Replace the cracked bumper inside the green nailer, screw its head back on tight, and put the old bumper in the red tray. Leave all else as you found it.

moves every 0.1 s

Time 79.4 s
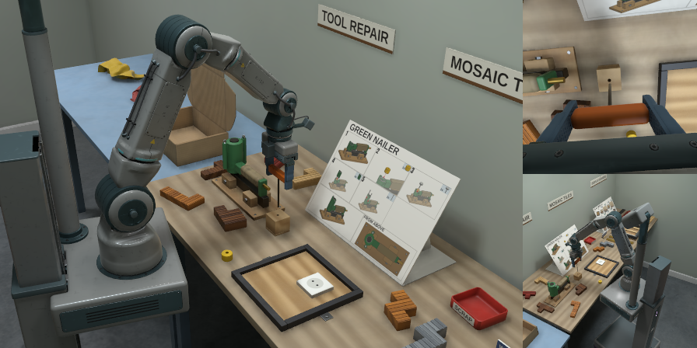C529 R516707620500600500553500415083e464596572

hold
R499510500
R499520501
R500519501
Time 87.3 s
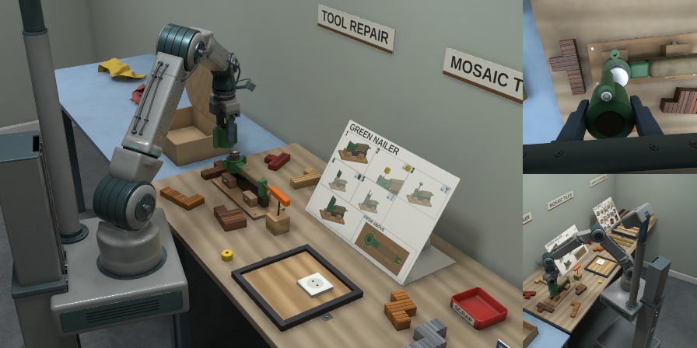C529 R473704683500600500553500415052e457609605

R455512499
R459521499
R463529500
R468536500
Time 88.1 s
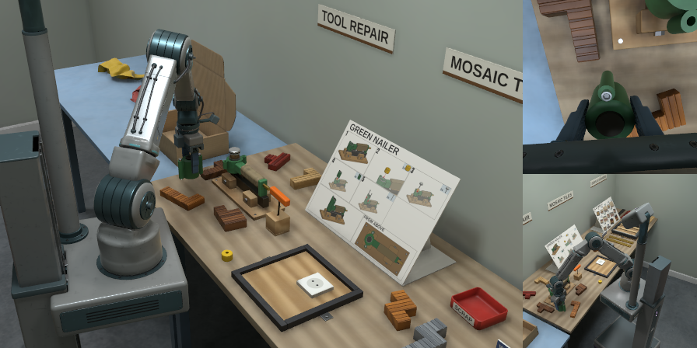C529 R447733683500600500552500415052e449615616

R497533500
R500522500
R501512499
R500504499
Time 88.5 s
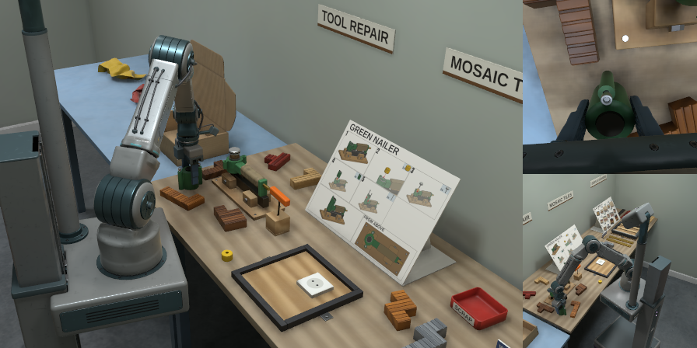C529 R446741683500600500553500415052e449620620

hold
hold
R500501499
R500500499500500500523
hold
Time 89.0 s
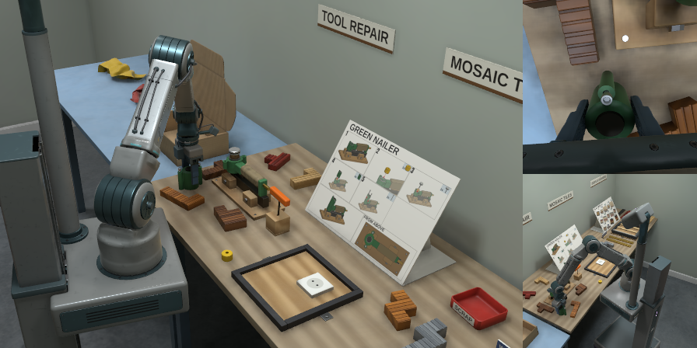C529 R446741683500600500552500415067e449620620

hold
hold
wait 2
R500478500
R501458500500501499500
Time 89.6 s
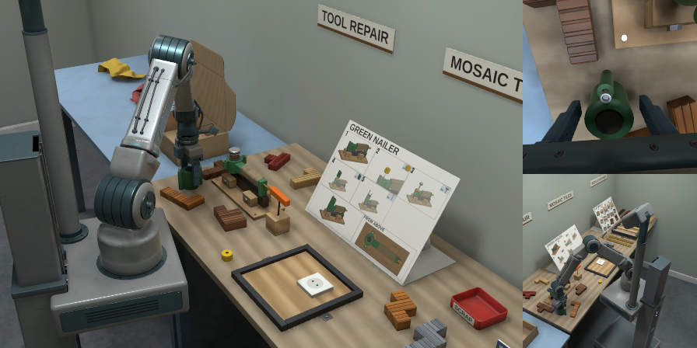C529 R446738683500600500553500415075e449619619

R505459499500505495500
R510473499499510491497
R515480501499513489500
R519481501499513488500
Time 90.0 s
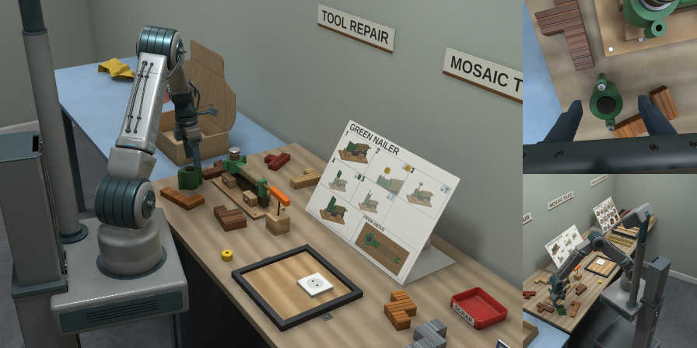C529 R450724683511599499541494409072e443612614

R521482499500513488500
R521484500501513488496
R522485500501513488500
R523485500502512487500
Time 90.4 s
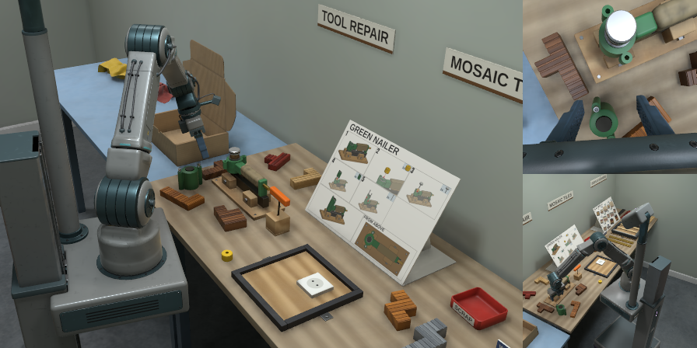C529 R460717683528596496521490403068e437611613

R524487500502512487500
R524488501503512488496
R525490500503512488500
R526490500504512487500
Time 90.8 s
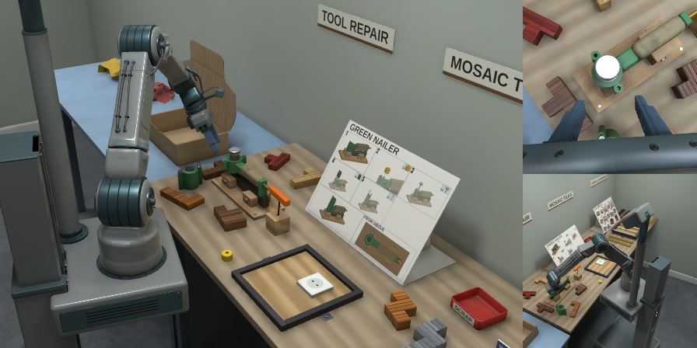C529 R470711683544590493501492400064e432611615

R526492500505511487500
R524494500505510488500
R515496500503506492500
R505498500
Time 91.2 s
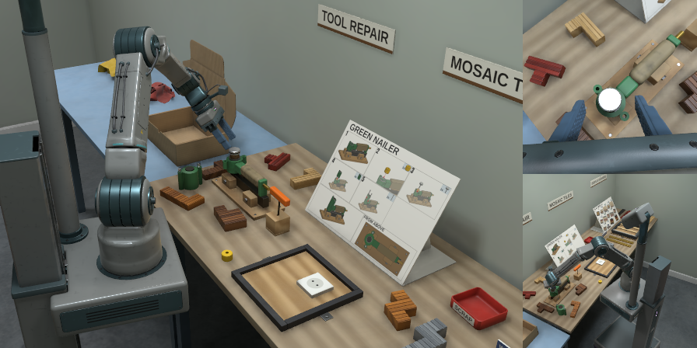C529 R480709684557582492486500401064e429613617

hold
hold
R507511499
R512520498500500500489
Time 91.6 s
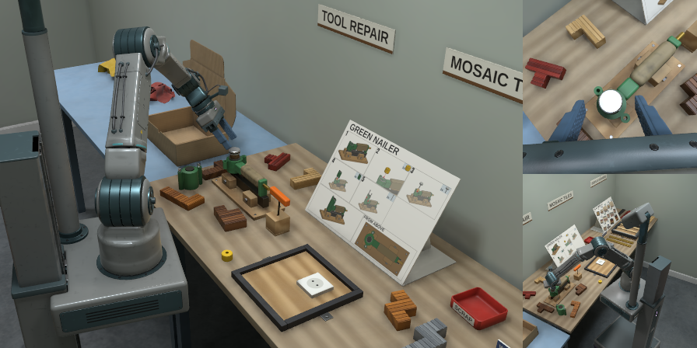C529 R481710683557582492486500401064e429614618

R510520498
R503513499
R500508499
R500505500
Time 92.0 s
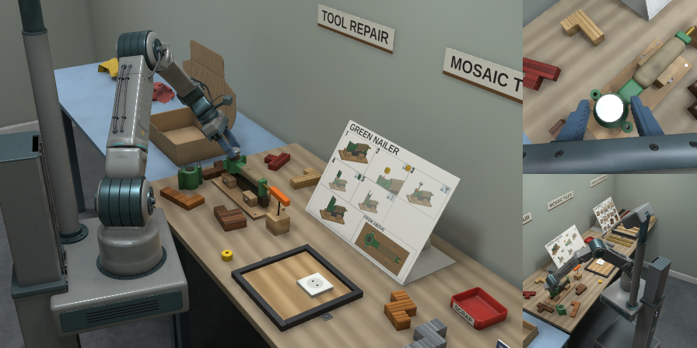C529 R483717683557582492486500401053e430617620

R500503500
hold
hold
R500499500500500500460
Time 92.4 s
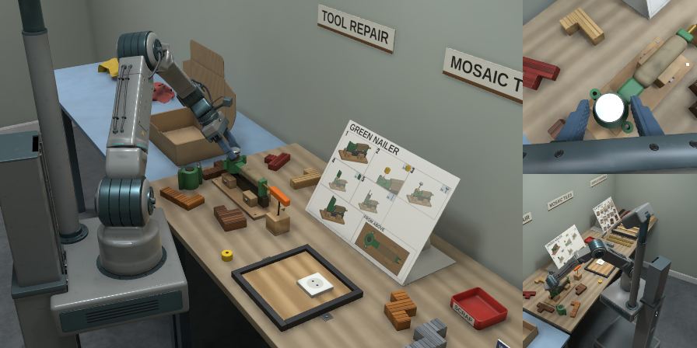C529 R483718683557582492486500401053e430617621

R500499500500500500460
R500500500500500500465
hold
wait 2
R500494500
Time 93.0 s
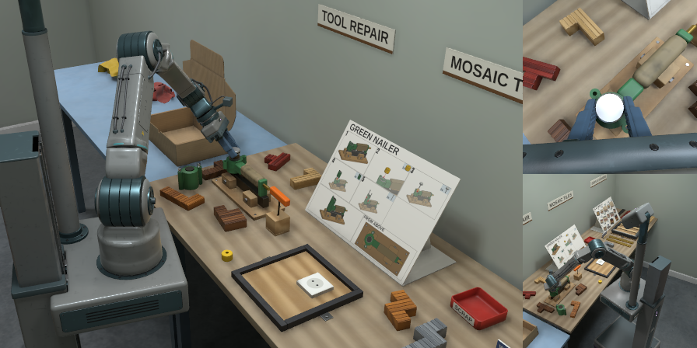C529 R483718683557582492486500401034e430617621

R500487500
R500477499
R500470499
R499467500
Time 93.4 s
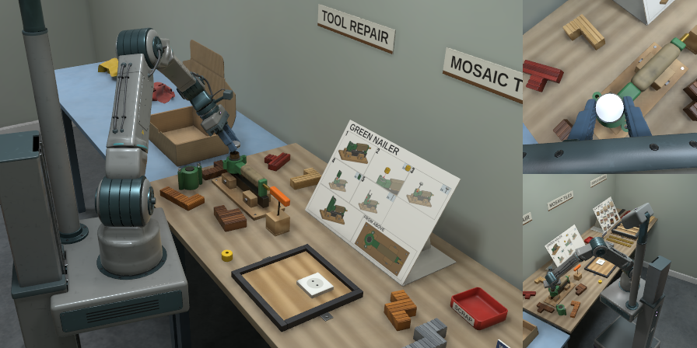C529 R484710683557582492486500401034e430614617

R499471500
R499485500
R501499499
R501503499
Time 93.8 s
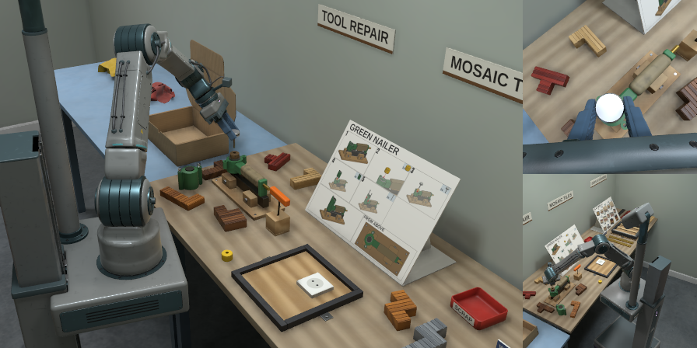C529 R483703683557582492486500401034e430611614

hold
R501500501501501501500
R509502503505503505500
R517505505510506509500
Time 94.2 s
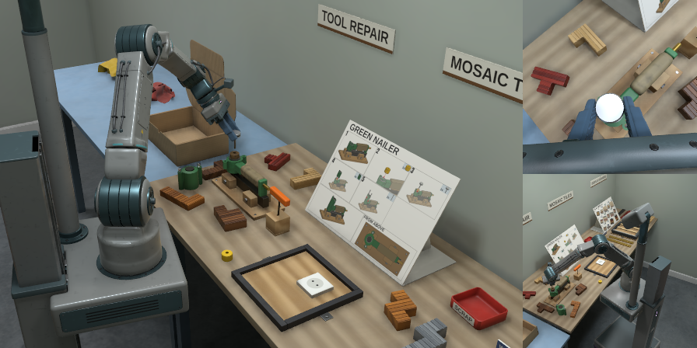C529 R485703684554584493484503401034e432611614

R522507505512507510500
R521507506513507510500
R520507507513508511500
R521507506512508512500
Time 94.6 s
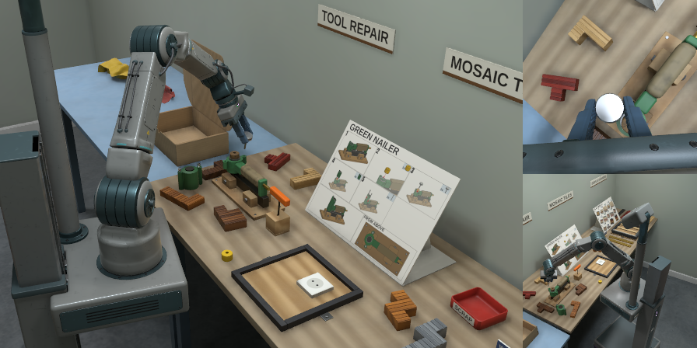C529 R494706687540592504471517406034e442611613

R521508506511508512500
R520509506511508512500
R519509506511508512500
R518510505510509512500
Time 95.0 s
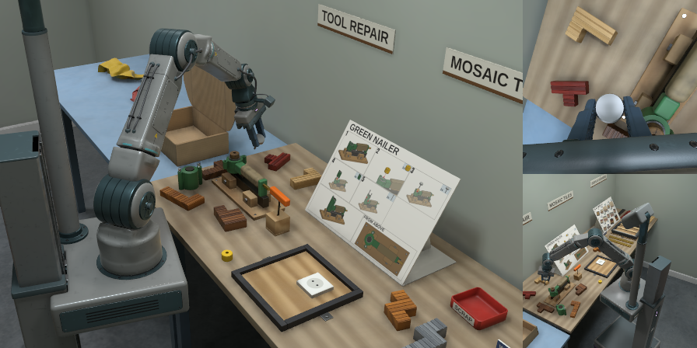C529 R503710690524596515456524414034e454613611

R516511505510509513500
R514513505510508513500
R513514505509508513500
R511516504508508514500
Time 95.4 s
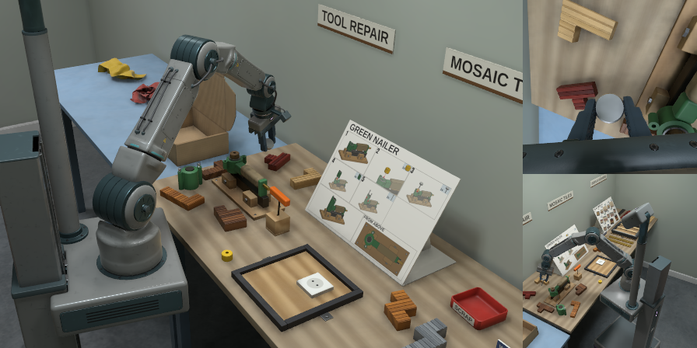C529 R509716692508596526440525424034e467618610

R508519504508508514500
R506520503508509514500
R504521503508508514500
R503522503507508515500
